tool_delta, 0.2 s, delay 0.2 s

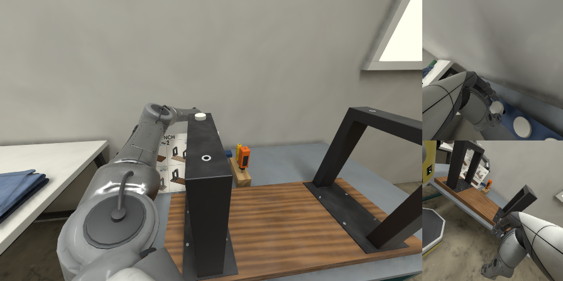R 522 251 -212, 0 100 0, -15 0 99, 68, tips 12 8 134, 24 93 135, 7 93 135, -12 94 131. L -140 523 794, -1 100 -5, 92 -1 -40, 24, tips 15 -27 134, 26 -68 136, 6 -67 135, -11 -47 60. Base. Head 45 30. Camera 1262, 0 50 87, 100 0 0

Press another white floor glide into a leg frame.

R500500500500500500499t500501500i500499500m500500500r500500500 L500499494500500500485t501477494i498513496m499510496r500501500 B500500500
